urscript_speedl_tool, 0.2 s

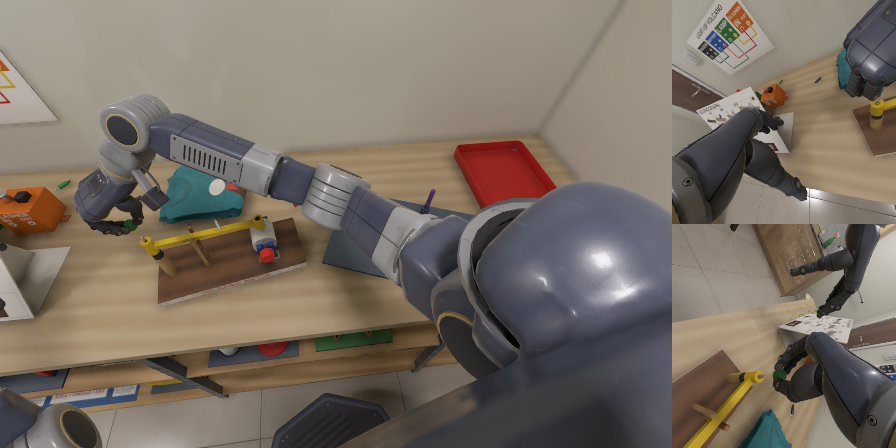R -394 457 341, -14 96 23, -84 1 -54, 9, tips 15 34 124, 24 57 125, 6 60 125, -10 43 56, -22 42 51. L -525 416 214, 0 100 0, 57 0 -82, 96, tips 15 12 123, 21 -106 124, 4 -106 125, -13 -107 122, -28 -104 102. Base. Camera 675, 0 80 60, 100 0 0

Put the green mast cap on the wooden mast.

speedl(in_tool([0.010, 0.003, 0.038, 0.00, 0.00, 0.00]), a=5) # right
rq_move(255) # right
set_thumb([0.003, -0.023, 0.006]) # right
set_index([0.001, 0.006, 0.005]) # right
set_middle([0.002, 0.010, 0.005]) # right
set_ring([0.000, 0.000, 0.000]) # right
set_little([0.000, 0.000, 0.000]) # right
speedl(in_tool([0.002, 0.000, -0.001, 0.00, 0.00, 0.00]), a=5) # left
rq_move(0) # left
set_thumb([0.000, 0.000, 0.000]) # left
set_index([0.000, 0.000, 0.000]) # left
set_middle([0.000, 0.000, 0.000]) # left
set_ring([0.000, 0.000, 0.000]) # left
set_little([0.000, 0.000, 0.000]) # left
set_base([0.000, 0.000, 0.00])
